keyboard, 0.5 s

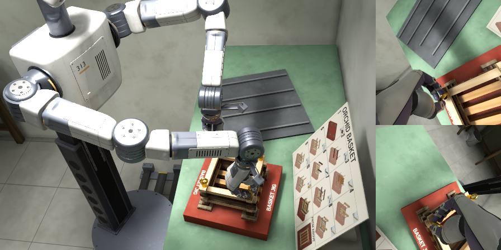R 66 1023 716, 44 89 12, -88 46 -9, 7, tips 16 37 123, 22 54 123, 7 63 126, -10 41 57, -22 41 52. L -29 1023 921, -15 88 -45, -14 -46 -87, 7, tips 15 -36 124, 23 -60 125, 6 -55 123, -10 -41 57, -22 -41 52. Base. Camera 1198, -9 70 71, 99 12 0

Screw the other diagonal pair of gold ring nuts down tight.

R> a2 w3 e33 x7 thumb -1 -3 1 index 1 1 0 middle 0 1 0 ring 0 2 -1 little 0 1 -1 L> d3 r1 w2 e33 x7 ring 0 -2 -1
